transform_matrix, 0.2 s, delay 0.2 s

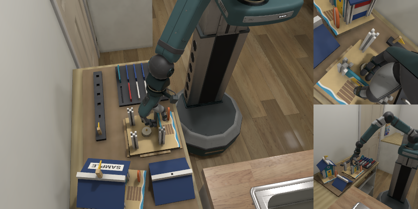R 436 -447 975, 14 42 -90, 8 -91 -42, 25, tips 15 27 124, 21 68 125, 4 66 125. Base. Camera 866 -542 1741, -54 11 -83, 19 98 1
matrix: 0.988 0.080 0.135 0.436 0.016 -0.906 0.423 -0.447 0.156 -0.415 -0.896 0.975; gripper: 0.025; thumb: 0.015 0.027 0.124; index: 0.021 0.068 0.125; middle: 0.004 0.066 0.125
base: 0.000 0.000 0.000

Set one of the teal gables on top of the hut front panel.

matrix: 0.987 0.080 0.136 0.436 0.015 -0.906 0.422 -0.447 0.157 -0.415 -0.896 0.983; gripper: 0.026; thumb: 0.015 0.026 0.124; index: 0.022 0.067 0.125; middle: 0.004 0.067 0.125
